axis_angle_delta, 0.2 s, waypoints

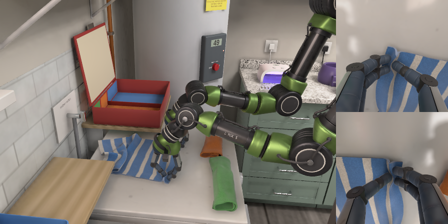R 589 -112 18, -1 0 -100, -100 0 1, 0, tips 0 -8 143, 12 9 144, -12 10 145. L 602 81 18, 0 0 -100, 100 -1 0, 0, tips 0 8 142, 12 -10 145, -12 -9 144. Base. Camera 501 888 628, 11 -90 -42, -99 -13 1

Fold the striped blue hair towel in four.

right position: 0.4 0.0 1.2; rotation: -0.19 -0.93 -0.32 1.6; gripper: 0.0; thumb: 0.0 1.0 -0.4; index: 0.0 -0.7 -0.3; middle: 0.0 -0.9 -0.3
left position: -0.4 0.1 1.2; rotation: -0.39 -0.92 -0.01 0.9; gripper: 0.0; thumb: 0.0 -0.9 -0.4; index: 0.0 0.8 -0.3; middle: 0.0 0.8 -0.3
base: 0.0 0.0 0.0
